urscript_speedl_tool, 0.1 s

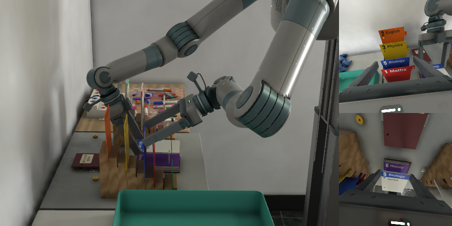R -99 681 1562, 47 88 -1, 3 0 100, 104. L -58 563 1376, -87 50 0, 0 0 100, 128. Base. Camera 760, 0 34 94, 100 -1 0

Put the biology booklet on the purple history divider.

speedl(in_tool([0.001, -0.005, 0.005, 0.00, 0.00, 0.00]), a=5) # right
rq_move(64) # right
speedl(in_tool([0.000, 0.000, 0.000, 0.00, 0.00, 0.00]), a=5) # left
rq_move(0) # left
set_base([0.000, 0.000, 0.00])
